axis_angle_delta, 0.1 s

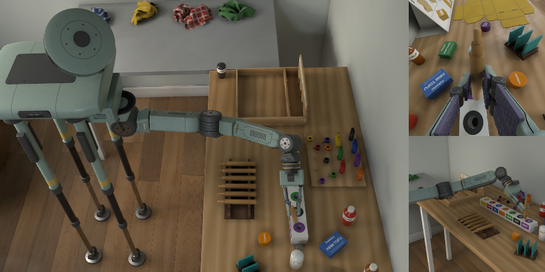R 899 -398 145, 4 -79 -61, -99 7 -15, 19. Base. Camera 718 -1300 1680, -8 63 -77, 100 4 -7

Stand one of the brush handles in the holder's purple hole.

position: 1.8 -0.6 0.3; rotation: -0.60 0.50 0.63 8.7; gripper: 1.0
base: 0.0 0.0 0.0
